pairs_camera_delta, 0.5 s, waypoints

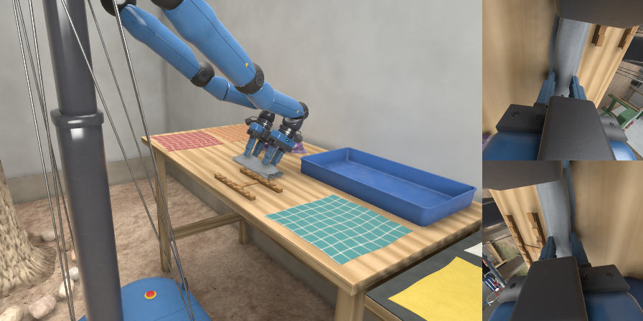R 106 11 1342, -49 87 8, 70 33 63, 30. L 40 -23 1438, -39 92 -4, -73 -34 -59, 30. Base. Camera 478, 1 -95 -32

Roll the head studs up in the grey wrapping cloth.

R: position x=+4 y=-4 z=+2 rotation rx=+1.2 ry=+0.6 rz=-1.7 grip=+15 | L: position x=+5 y=-3 z=+3 rotation rx=+1.1 ry=+0.6 rz=-1.8 grip=+15 | base forward=+0 left=+0 turn_left=+0.0
